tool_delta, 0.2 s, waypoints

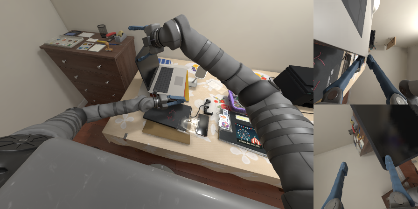R -99 238 551, -66 41 63, 22 91 -36, 124. L 163 513 422, 95 17 25, 19 -98 -6, 6. Camera 658, 0 80 60, 100 0 0

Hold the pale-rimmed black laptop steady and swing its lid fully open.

R470502561503500501500 L494495504501498498494
